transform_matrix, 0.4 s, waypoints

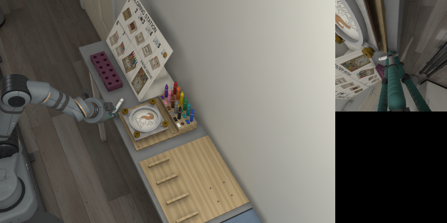R 554 205 869, 51 36 -78, -52 -60 -61, 17. Base. Camera 296 -811 2295, 27 53 -81, 91 -41 4
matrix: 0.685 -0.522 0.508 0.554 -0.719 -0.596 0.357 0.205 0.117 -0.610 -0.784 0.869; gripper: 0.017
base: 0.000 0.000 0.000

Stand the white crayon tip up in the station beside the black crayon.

matrix: 0.703 -0.492 0.514 0.560 -0.694 -0.631 0.346 0.200 0.154 -0.600 -0.785 0.949; gripper: 0.011
